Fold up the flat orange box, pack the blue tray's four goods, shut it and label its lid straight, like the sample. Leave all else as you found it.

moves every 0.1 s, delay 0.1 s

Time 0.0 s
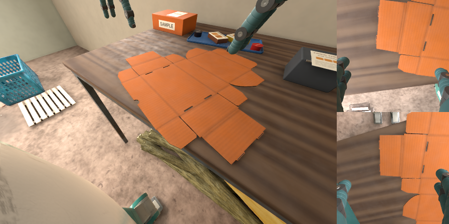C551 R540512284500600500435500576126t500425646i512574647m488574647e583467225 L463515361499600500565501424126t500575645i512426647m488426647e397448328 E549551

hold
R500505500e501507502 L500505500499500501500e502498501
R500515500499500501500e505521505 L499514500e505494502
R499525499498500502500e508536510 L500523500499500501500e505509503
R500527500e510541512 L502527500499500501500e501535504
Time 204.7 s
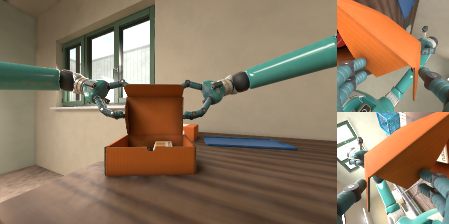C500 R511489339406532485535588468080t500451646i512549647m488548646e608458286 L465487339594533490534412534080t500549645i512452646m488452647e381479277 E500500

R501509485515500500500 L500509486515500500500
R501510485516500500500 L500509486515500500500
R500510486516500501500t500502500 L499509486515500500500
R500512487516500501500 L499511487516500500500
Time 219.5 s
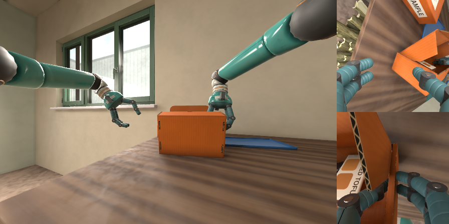C500 R549512352483593466597510479005t500489645i512511646m488511646e575449300 L457503374571570503570429500060t500539645i512462646m488462646e410473298 E500500

R500499498502500500500
R499498496504500499500
R499498495505500499500
R499498495505500499500
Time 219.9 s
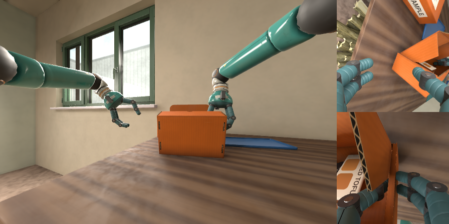C500 R548512351484594470597510479004t500490645i512511646m488511646e577446298 L457503374571570503571429500060t500539645i512462646m488462646e410473298 E500500

R499498495506500499500
R499498494507500499500
R499497493507500499500
R499497492508500499500
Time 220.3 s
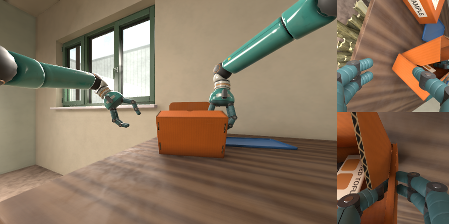C500 R548511349486597479598510480004t500490645i512511646m488511646e583440294 L457503374571570503570429500060t500539645i512462646m488462646e410473298 E500500

R499497491509500499500
R498497490509501499500
R498498489510501498500
R498498489512500498500e519490484
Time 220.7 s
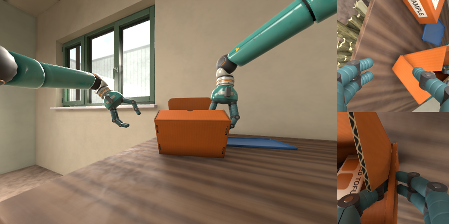C500 R547510345488599492598511481005t500489645i512511646m488511646e590433289 L457503374571570503570429500060t500539645i512462646m488462646e410473298 E500500

R498499488513500498500e519492484
R497500488513500498500e517493485
R495500488514499498500e516495486
R492501489514499498500e514499489
